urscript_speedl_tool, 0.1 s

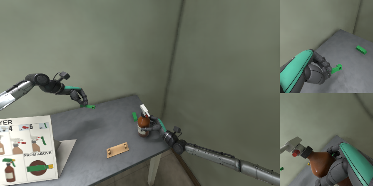R 28 476 383, -97 8 22, 22 -1 98, 84, tips 15 -3 125, 21 97 127, 4 96 125, -12 97 122, -27 83 109. L -318 360 422, 37 92 -15, -5 -15 -99, 0, tips 15 -40 124, 24 -51 125, 5 -55 125, -10 -43 56, -22 -42 51. Base. Camera 1444, 0 56 83, 100 0 0

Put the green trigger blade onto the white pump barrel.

speedl(in_tool([0.000, 0.000, 0.000, 0.00, 0.00, 0.00]), a=5) # right
rq_move(46) # right
set_thumb([0.000, 0.013, -0.001]) # right
set_index([0.000, 0.000, 0.000]) # right
set_middle([0.000, -0.017, 0.000]) # right
set_ring([0.000, -0.018, 0.000]) # right
set_little([0.002, 0.055, -0.006]) # right
speedl(in_tool([0.000, 0.000, 0.000, 0.00, 0.00, 0.00]), a=5) # left
rq_move(254) # left
set_thumb([0.000, 0.000, 0.000]) # left
set_index([0.000, 0.000, 0.000]) # left
set_middle([0.000, 0.000, 0.000]) # left
set_ring([0.000, 0.000, 0.000]) # left
set_little([0.000, 0.000, 0.000]) # left
set_base([0.000, 0.000, 0.00])
